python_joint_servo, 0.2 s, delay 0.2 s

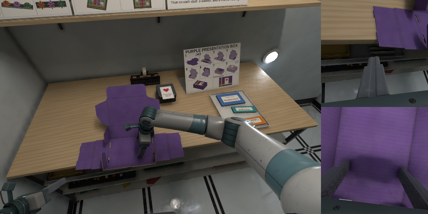R joints 50 13 -81 88 56 -74 -20, 514 82 817, -1 26 -97, 100 6 0, 105. L joints -42 33 18 122 53 -43 6, 355 421 839, 65 -24 -72, 5 -94 35, 0. Torso joints 855. Base. Camera 127 -4 1577, 65 -5 -76, -7 -100 0
right.servo_j([0.872, 0.218, -1.418, 1.544, 0.983, -1.285, -0.358])
right.gripper.move(0.105)
left.servo_j([-0.740, 0.582, 0.321, 2.127, 0.933, -0.743, 0.111])
left.gripper.move(0.000)
torso.move(0.855)
base.move(0.000, 0.000, 0.000)

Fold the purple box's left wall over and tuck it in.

right.servo_j([0.862, 0.216, -1.424, 1.530, 0.975, -1.272, -0.363])
left.servo_j([-0.744, 0.571, 0.325, 2.122, 0.925, -0.727, 0.105])
